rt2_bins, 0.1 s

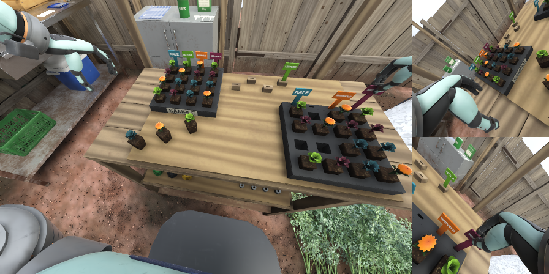R 589 -408 137, 4 0 -100, 100 -3 4, 0, tips 13 35 104, 18 46 105, 3 47 106. L 449 348 204, 0 0 -100, -97 26 0, 63, tips 13 -1 104, 18 -77 105, 3 -77 105. Base. Head 10 46. Camera 180 14 417, 52 12 -85, 17 -98 -4

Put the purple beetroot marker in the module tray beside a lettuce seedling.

0 128 128 126 128 128 128 255 128 128 128 128 128 128 128 128 128 128 128 128 128 128 128 53 128 128 128 128 128 128 128 128 128 128 128 128 128 128
